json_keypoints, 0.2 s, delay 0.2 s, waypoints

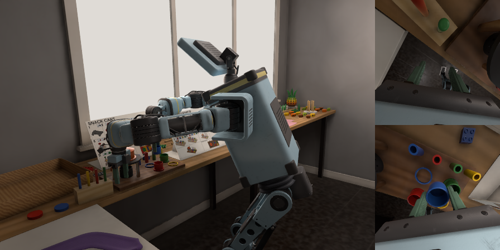R 534 -10 111, -1 0 -100, 19 -98 0, 49. L 521 341 81, -1 -1 -100, 1 -100 1, 58. Base. Camera -229 1309 584, 39 -90 -22, -92 -39 -4
{"right": {"points": [535.5, -10.2, 230.9, 527.7, 23.8, 111.0, 540.7, -44.1, 110.8]}, "left": {"points": [522.1, 342.4, 200.7, 521.8, 302.4, 81.0, 520.8, 380.5, 80.4]}, "base": [0.0, 0.0, 0.000]}

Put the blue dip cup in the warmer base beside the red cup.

{"right": {"points": [555.7, 36.1, 219.8, 548.9, 68.5, 99.8, 561.2, 3.6, 99.8]}, "left": {"points": [521.7, 342.2, 199.6, 521.7, 302.3, 79.9, 520.7, 380.4, 79.3]}, "base": [0.1, -0.3, 0.000]}
